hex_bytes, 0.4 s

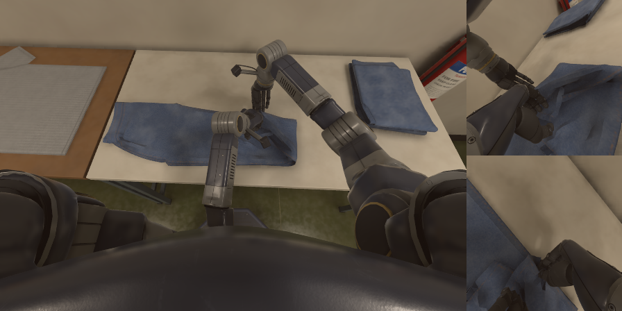R 95 583 460, 4 87 -50, -7 50 86, 0, tips 13 42 125, 22 52 126, 1 51 125, -13 47 122, -28 49 109. L 72 577 352, 4 100 6, -58 8 -81, 33, tips 14 -23 124, 21 -70 125, 0 -73 127, -13 -70 122, -28 -73 109. Base. Head 0 66. Camera 1459, 0 91 40, 100 0 0

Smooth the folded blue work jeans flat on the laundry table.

800800800800800800FEC8008008008008008008008008008008008008008008007FA79D85D800800800A84800800800800800800800800800800800800800800800800800800800800
